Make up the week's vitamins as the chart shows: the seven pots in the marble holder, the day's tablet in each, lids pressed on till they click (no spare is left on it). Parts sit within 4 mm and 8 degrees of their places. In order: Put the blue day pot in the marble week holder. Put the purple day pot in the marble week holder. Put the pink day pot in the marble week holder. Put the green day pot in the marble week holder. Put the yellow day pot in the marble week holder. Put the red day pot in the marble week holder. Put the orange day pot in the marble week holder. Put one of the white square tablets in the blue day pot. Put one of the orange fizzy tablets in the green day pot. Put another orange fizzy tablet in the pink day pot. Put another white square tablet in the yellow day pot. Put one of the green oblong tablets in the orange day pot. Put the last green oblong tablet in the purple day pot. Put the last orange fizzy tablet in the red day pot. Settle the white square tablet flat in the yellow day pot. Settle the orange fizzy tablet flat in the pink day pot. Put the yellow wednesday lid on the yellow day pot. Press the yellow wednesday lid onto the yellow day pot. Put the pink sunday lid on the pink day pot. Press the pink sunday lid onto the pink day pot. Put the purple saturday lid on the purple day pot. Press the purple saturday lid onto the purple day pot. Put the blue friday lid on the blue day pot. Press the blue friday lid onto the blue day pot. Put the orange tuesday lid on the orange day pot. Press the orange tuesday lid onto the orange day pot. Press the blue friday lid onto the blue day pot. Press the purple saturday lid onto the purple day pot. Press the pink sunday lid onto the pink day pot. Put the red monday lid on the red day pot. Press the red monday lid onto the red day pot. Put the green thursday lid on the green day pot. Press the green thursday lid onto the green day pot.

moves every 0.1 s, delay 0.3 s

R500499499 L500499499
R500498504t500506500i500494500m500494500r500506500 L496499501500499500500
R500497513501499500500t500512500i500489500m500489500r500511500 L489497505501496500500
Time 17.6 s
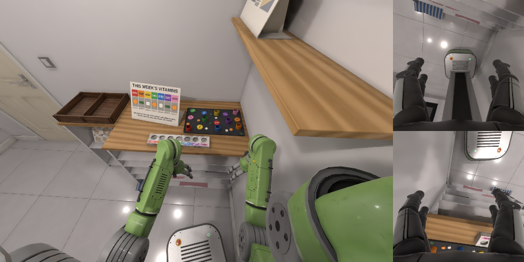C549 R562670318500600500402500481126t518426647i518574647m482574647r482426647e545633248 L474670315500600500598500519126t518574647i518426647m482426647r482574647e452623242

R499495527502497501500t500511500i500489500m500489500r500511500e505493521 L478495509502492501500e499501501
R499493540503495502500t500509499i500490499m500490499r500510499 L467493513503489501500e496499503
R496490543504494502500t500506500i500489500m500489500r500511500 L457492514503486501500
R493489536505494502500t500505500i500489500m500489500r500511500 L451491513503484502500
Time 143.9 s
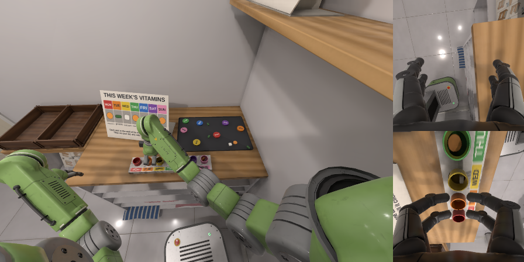C549 R442658335481598499504500400028t518478631i518522631m482522630r482478631e508623286 L360650291472596503510500599126t518574647i518426647m482426647r482574647e432623246

hold
R509499505501497500500t500502500i500499500m500499500r500502500
R518499513501493500500t500504499i500495498m500496498r500505498
R528499522500489500500t500501500i500499500m500499500r500501500
R535500529500487499500t500502499i500496499m500496499r500503499
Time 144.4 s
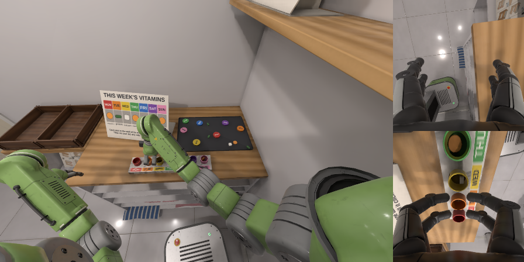C549 R442658335481598499504500400028t518478631i518522631m482522630r482478631e507623286 L360650291472596503510500599126t518574647i518426647m482426647r482574647e432623246

R538500533500486499500t500500501i500500501m500500501r500500501
R538499535500485500500t500501500i500498500m500498500r500502500
R539499536500484500500i500501501m500501501r500500501
R539498536501484500500
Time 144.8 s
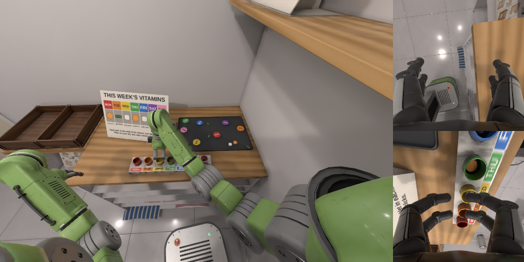C549 R452658344481598497518500402023t518480630i518519630m482519630r482481630e512622290 L360650291472596503510500599126t518574647i518426647m482426647r482574647e432623246

R540499535501484499500r500499500
R542499533501484499500
R544499531501484500500
R545499528501485500500
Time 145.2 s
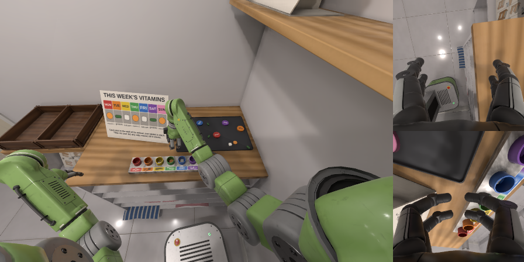C549 R468658359482598492540500408021t518481630i518519631m482519630r482482631e517617299 L360650291472596503510500599126t518574647i518426647m482426647r482574647e432623245

R547499524501485499500
R549499521501484499500
R551499516501484500500
R551500510501485500500
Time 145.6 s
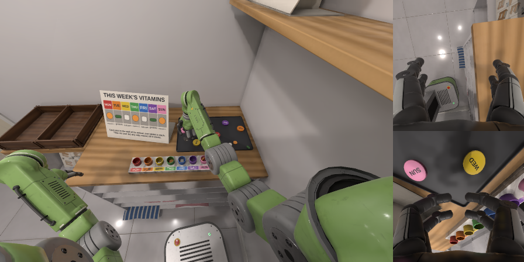C549 R486658372485598489560500420022t518481630i518519631m482519630r482481630e523610308 L360650291472596503510500599126t518574647i518426647m482426647r482574647e432623245

R548506505501485499500
R542512502501485499500
R527519500500489499500
R512523499500495500500
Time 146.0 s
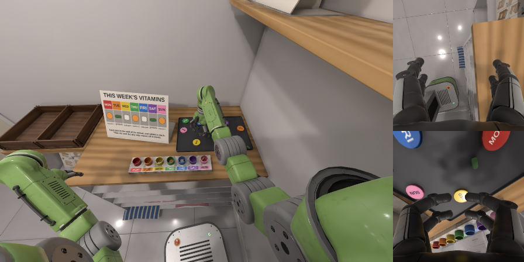C549 R507658379488598486576500435022t518481630i518519631m482519631r482481630e532606313 L360650291472596503510500599126t518574647i518426647m482426647r482574647e432623245

R502517499500498500500
R500506499
R500500499
hold
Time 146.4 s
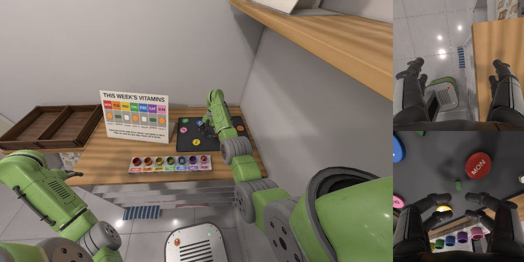C549 R518666380490598485586500448022t518481630i518519631m482519631r482481630e536607313 L360649291472596503510500599126t518574647i518426647m482426647r482574647e431623245

hold
hold
R499506498500503500500
R499513498500505500500
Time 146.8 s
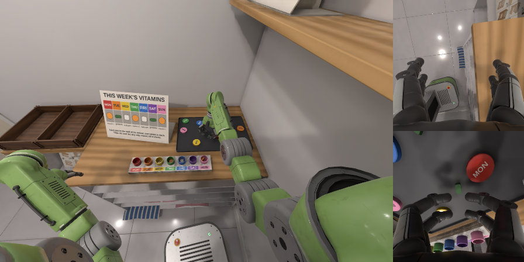C549 R519668380491598485586500449022t518481630i518519631m482519631r482481630e536608313 L360650291472596503510500599126t518574647i518426647m482426647r482574647e432623245

R499517497500504500500
R500517497501502500500
R499512497501501500500
R500506498
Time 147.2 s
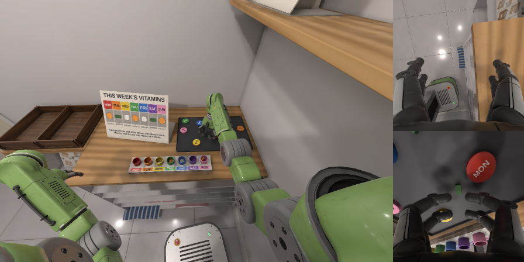C549 R518671380490598485584500446022t518481630i518519631m482519631r482481630e536610313 L360650291472596503510500599126t518574647i518426647m482426647r482574647e431623245

hold
R501500499
R501500499
hold
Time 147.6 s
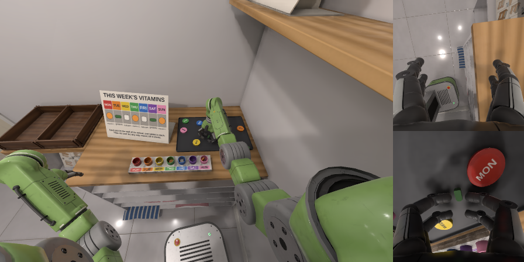C549 R518676379490598486583500444022t518481630i518519631m482519631r482481630e536613312 L360650291472596503510500599126t518574647i518426647m482426647r482574647e431623245

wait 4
R500499498
hold
hold
hold
